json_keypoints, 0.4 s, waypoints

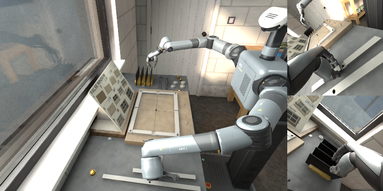R 661 -436 129, 1 1 -100, 100 -1 1, 19, tips 17 29 124, 25 64 125, 6 64 124, -13 40 67. L 553 424 -13, 0 -1 -100, 6 100 -1, 14, tips 16 -27 124, 24 -57 125, 6 -57 124, -13 -56 122. Base. Camera 556 860 718, 11 -81 -57, -99 -13 -1
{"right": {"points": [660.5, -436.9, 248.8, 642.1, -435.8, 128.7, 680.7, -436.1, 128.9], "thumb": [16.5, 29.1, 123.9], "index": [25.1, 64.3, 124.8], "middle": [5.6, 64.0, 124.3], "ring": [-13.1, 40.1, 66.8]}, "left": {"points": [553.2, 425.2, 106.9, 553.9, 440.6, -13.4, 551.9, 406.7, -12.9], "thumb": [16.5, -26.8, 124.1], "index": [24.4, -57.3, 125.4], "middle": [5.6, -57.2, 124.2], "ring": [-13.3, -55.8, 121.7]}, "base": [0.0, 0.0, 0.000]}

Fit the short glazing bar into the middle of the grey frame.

{"right": {"points": [660.7, -437.1, 248.8, 642.5, -436.0, 128.7, 680.6, -436.3, 129.0], "thumb": [16.5, 29.2, 123.9], "index": [24.9, 63.5, 124.3], "middle": [5.6, 63.6, 124.0], "ring": [-13.1, 39.9, 67.0]}, "left": {"points": [561.3, 374.0, 147.4, 561.5, 382.1, 27.2, 560.3, 362.1, 27.5], "thumb": [20.6, -62.3, 110.1], "index": [22.4, -37.4, 116.4], "middle": [5.6, -50.0, 120.8], "ring": [-13.4, -50.2, 119.7]}}
